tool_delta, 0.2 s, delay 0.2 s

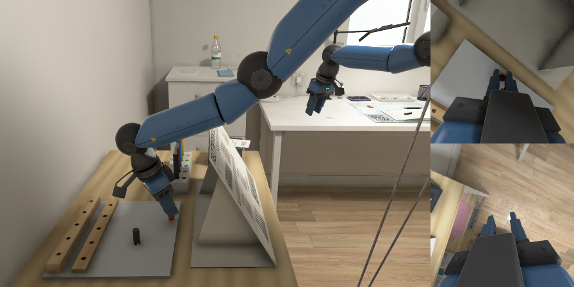R 374 365 1330, -14 95 29, 83 -5 56, 34. L -113 491 817, 33 93 18, 48 0 -88, 15. Base. Camera 1345, 0 35 94, 100 -1 0

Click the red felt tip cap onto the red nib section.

R500500500 L529476451501500493485 B500500500
